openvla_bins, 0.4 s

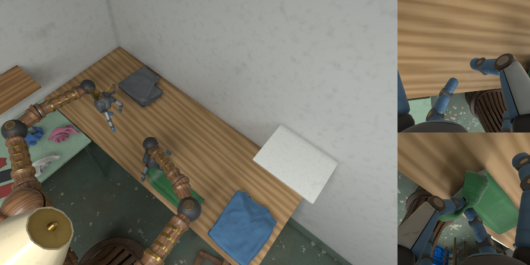R -258 209 1668, -2 52 86, 76 56 -32, 4, tips 0 -11 179, 115 0 177, 0 13 180, -116 0 177. L -536 -133 1745, 28 43 86, 95 -26 -18, 41, tips 0 30 179, 146 0 157, 0 -30 179, -146 0 157. Base. Camera 2520, 6 -49 -87

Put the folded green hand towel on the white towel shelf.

152 139 107 142 114 137 0 128 129 127 128 128 128 128 128 128 128 128 128 128 128 128 128 128 128 54 128 128 128 128 128 128 128 128 128 128 128 128 128 128 128
